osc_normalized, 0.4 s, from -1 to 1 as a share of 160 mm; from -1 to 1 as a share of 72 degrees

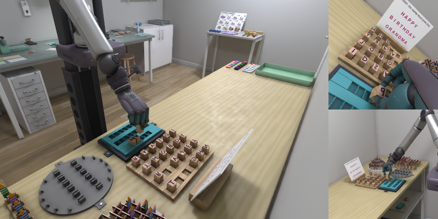R 579 -146 86, 0 0 -100, 100 3 0, 7, tips 15 32 124, 16 61 125, 6 45 62, -10 42 56, -22 42 51. Camera 1024 -537 503, -55 66 -51, 76 65 2

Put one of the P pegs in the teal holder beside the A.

[0.005, -0.001, -0.109, 0.000, 0.001, -0.014, 1.00, 0.000, 0.000, 0.000, 0.000, 0.000, 0.000, 0.000, 0.000, 0.000, 0.000, 0.000, 0.000, 0.000, 0.000, 0.000]
